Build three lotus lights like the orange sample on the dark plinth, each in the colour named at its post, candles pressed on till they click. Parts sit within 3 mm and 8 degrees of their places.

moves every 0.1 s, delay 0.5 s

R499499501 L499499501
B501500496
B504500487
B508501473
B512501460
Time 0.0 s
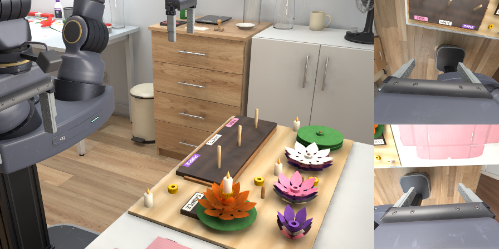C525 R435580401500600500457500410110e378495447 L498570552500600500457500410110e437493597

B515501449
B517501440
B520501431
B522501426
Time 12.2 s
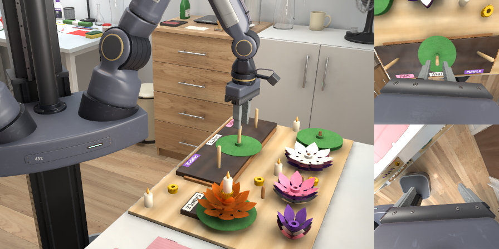C525 R370580383500600500412500452110e351495454 L542622520500600500438500422034e500498532

L554505509
L554506509
L554506510
L553509510
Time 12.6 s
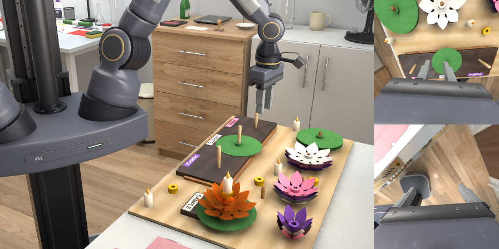C525 R371580383500600500412500452110e351495454 L559616522499600500437500422034e503500531

L545518508
L536528506
L521531504
L508526502
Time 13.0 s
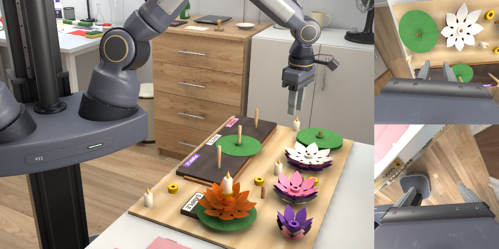C525 R371580383500600500412500452110e351495454 L582619526499600500437500422034e518511526

L501514501
L500504500
hold
hold
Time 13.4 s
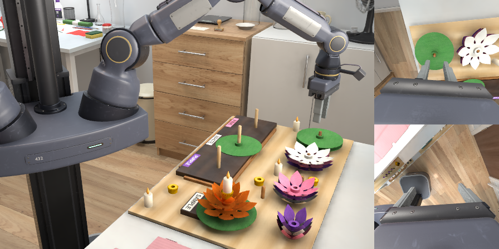C525 R371580383500600500412500452110e351495454 L600628529499600500437500422034e532528525

hold
hold
hold
hold
L499506501
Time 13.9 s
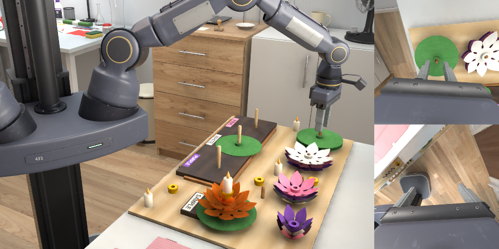C525 R371580383500600500412500452110e351495454 L602633529500600500437500422034e535534525

L499514501
L499517501
L499514501
L499508500
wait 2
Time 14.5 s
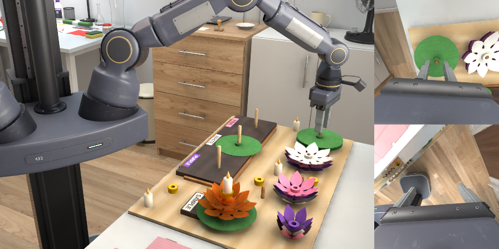C525 R371580383500600500412500452110e351495454 L601635529500600500437500422034e535534525

L499499501500500500483
L499499501
hold
hold
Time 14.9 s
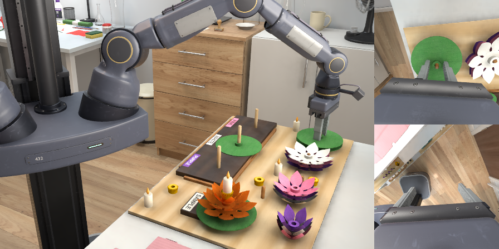C525 R371580383500600500412500452110e351495454 L602641529500600500437500422034e537538525

hold
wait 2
L499499500500500500495
hold
hold
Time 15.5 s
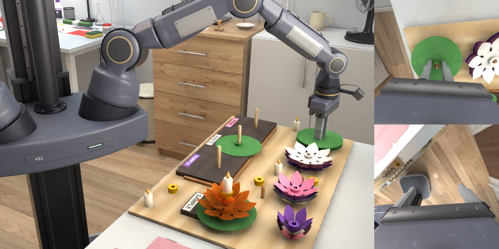C525 R371580383500600500412500452110e351495454 L602640529500600500437500422021e537538525

L499486501
L499472501
L497457499
L492452497
L478458490
L464471482500500500500
L454486476
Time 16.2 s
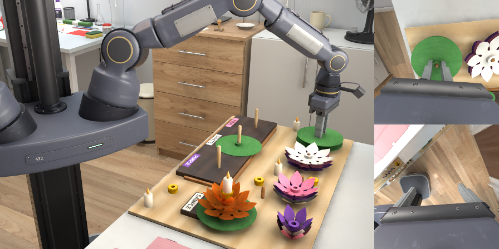C525 R371580383500600500412500452110e351495454 L602637529499600500437500422021e537537525

L449497474
L448503474
L449503474
L449503474
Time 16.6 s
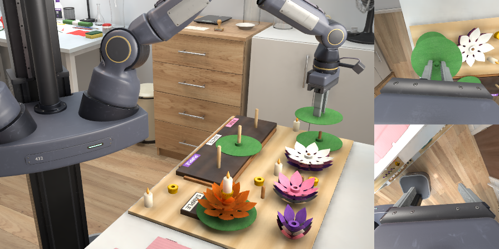C525 R371580383500600500412500452110e351495454 L594619525500600500437500422021e526520525

L448503474
L450503475
L449503474
L449503474
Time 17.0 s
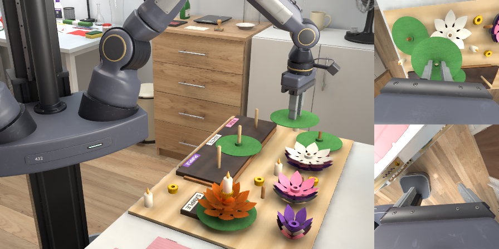C525 R371580383500600500412500452110e351495454 L575619515500600501437501422021e517510523

L448503474
L450503475
L452504476
L462505481
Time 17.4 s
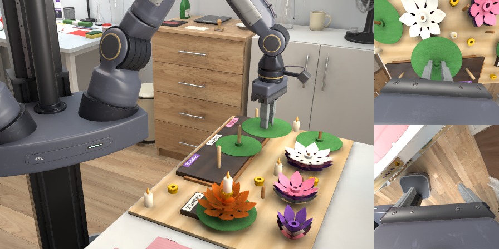C525 R371580383500600500412500452110e351495454 L553620504500600501437501422021e507502523

L474506488
L487504494
hold
hold
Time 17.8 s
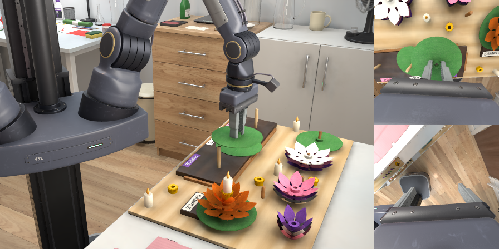C525 R371580383500600500412500452110e351495454 L532622493500600501437501422021e500498522

L500499501
hold
hold
L500500501
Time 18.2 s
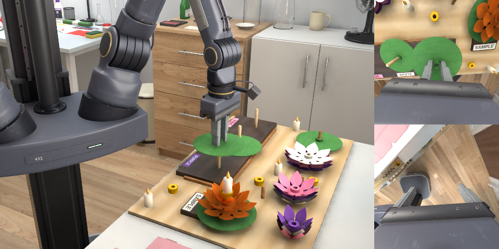C525 R371580383500600500412500452110e351495454 L522624488500600501437501422021e497497518

hold
L500500501
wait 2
L500501501
L500503501
L500505500
L500507500
L500512501
L500517501
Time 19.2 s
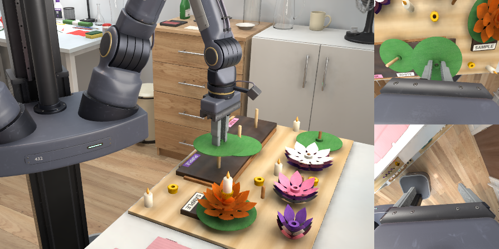C525 R371580383500600500412500452110e351495454 L523624488500600500437500422021e498497518

L500524501
L500528501
L500525501
L499519501500500500511
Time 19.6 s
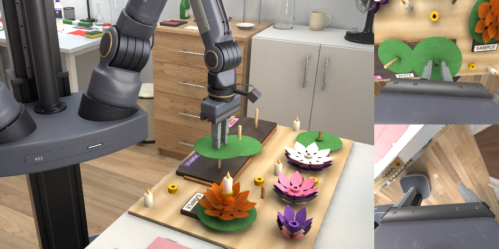C525 R371580383500600500412500452110e351495454 L523626488500600501437500422021e499498516

L499511501
hold
hold
hold
